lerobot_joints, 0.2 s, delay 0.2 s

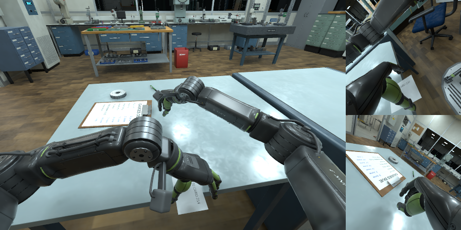R joints 80 27 -68 79 -127 58 -141, 667 -68 73, 23 19 -96, 93 26 27, 3, tips 15 32 125, 21 62 125, 5 37 105, -12 63 122, -28 65 109. L joints 79 14 -72 117 81 -73 11, 305 -101 43, 0 1 -100, -1 100 1, 94, tips 15 8 124, 23 -101 126, 6 -101 125, -10 -40 66, -22 -39 60. Torso joints 183. Camera 109 -16 431, 82 -14 -56, -17 -99 0
{"right_j1.pos": 80.2, "right_j2.pos": 27.0, "right_j3.pos": -68.4, "right_j4.pos": 79.4, "right_j5.pos": -127.4, "right_j6.pos": 57.7, "right_j7.pos": -140.8, "right_grip.pos": 3, "right_thumb_x.pos": 15.4, "right_thumb_y.pos": 31.6, "right_thumb_z.pos": 124.6, "right_index_x.pos": 20.9, "right_index_y.pos": 62.3, "right_index_z.pos": 125.4, "right_middle_x.pos": 5.1, "right_middle_y.pos": 37.2, "right_middle_z.pos": 105.1, "right_ring_x.pos": -12.5, "right_ring_y.pos": 62.8, "right_ring_z.pos": 121.8, "right_little_x.pos": -27.8, "right_little_y.pos": 64.8, "right_little_z.pos": 109.2, "left_j1.pos": 79.0, "left_j2.pos": 14.3, "left_j3.pos": -71.7, "left_j4.pos": 116.6, "left_j5.pos": 80.6, "left_j6.pos": -72.7, "left_j7.pos": 10.6, "left_grip.pos": 98, "left_thumb_x.pos": 15.1, "left_thumb_y.pos": 8.0, "left_thumb_z.pos": 124.3, "left_index_x.pos": 23.5, "left_index_y.pos": -101.4, "left_index_z.pos": 125.6, "left_middle_x.pos": 5.9, "left_middle_y.pos": -101.3, "left_middle_z.pos": 125.3, "left_ring_x.pos": -9.5, "left_ring_y.pos": -40.1, "left_ring_z.pos": 66.2, "left_little_x.pos": -21.6, "left_little_y.pos": -38.7, "left_little_z.pos": 59.6, "t1.pos": 182.9}

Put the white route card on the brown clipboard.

{"right_j1.pos": 80.2, "right_j2.pos": 17.2, "right_j3.pos": -67.7, "right_j4.pos": 52.4, "right_j5.pos": -119.2, "right_j6.pos": 31.9, "right_j7.pos": -165.4, "right_grip.pos": 4, "right_thumb_x.pos": 14.7, "right_thumb_y.pos": 31.0, "right_thumb_z.pos": 124.5, "right_index_x.pos": 21.0, "right_index_y.pos": 61.6, "right_index_z.pos": 125.1, "right_middle_x.pos": 5.1, "right_middle_y.pos": 37.2, "right_middle_z.pos": 105.1, "right_ring_x.pos": -12.5, "right_ring_y.pos": 62.2, "right_ring_z.pos": 121.8, "right_little_x.pos": -27.7, "right_little_y.pos": 64.7, "right_little_z.pos": 109.2, "left_j1.pos": 78.9, "left_j2.pos": 14.4, "left_j3.pos": -71.7, "left_j4.pos": 116.7, "left_j5.pos": 80.4, "left_j6.pos": -72.5, "left_j7.pos": 10.6, "left_grip.pos": 98, "left_thumb_x.pos": 15.2, "left_thumb_y.pos": 8.0, "left_thumb_z.pos": 124.4, "left_index_x.pos": 23.4, "left_index_y.pos": -101.4, "left_index_z.pos": 125.6, "left_middle_x.pos": 5.9, "left_middle_y.pos": -101.2, "left_middle_z.pos": 125.3, "left_ring_x.pos": -9.5, "left_ring_y.pos": -40.0, "left_ring_z.pos": 66.2, "left_little_x.pos": -21.4, "left_little_y.pos": -38.7, "left_little_z.pos": 59.5, "t1.pos": 183.0}
